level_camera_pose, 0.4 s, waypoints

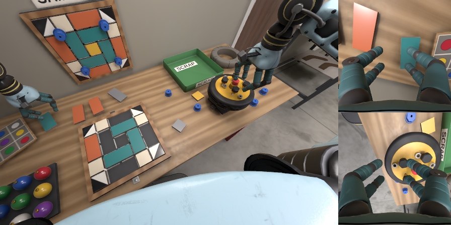R 278 310 332, -1 100 1, -25 -1 97, 42, tips 19 -29 131, 19 29 131, -19 29 131, -19 -29 131. L -545 449 296, 1 100 0, -69 1 -73, 42, tips 18 29 131, 19 -29 131, -19 -29 131, -19 29 131. Base. Head -14 57. Camera 530, 0 84 54, 100 0 0
R569578333499600501475499597042t500500500i500500500m500500500r500500500 L364612324501600500431501427042t500500500i500500500m500500500r500500500 B500500500 E500500

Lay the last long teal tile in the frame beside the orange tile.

R570578333500600500474499597042i500501500r500499500 L351616320500600500437500422041i500499500m500499500 E501500
